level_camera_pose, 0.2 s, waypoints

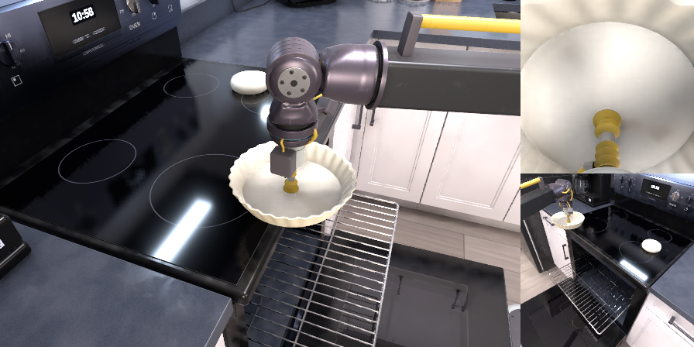R 33 378 440, 0 100 0, 89 0 -45, 0. Camera 1360, -3 62 79, 100 4 0
R508595360500600500589500455000

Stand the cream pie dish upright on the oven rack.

R522595362500600500584500445000
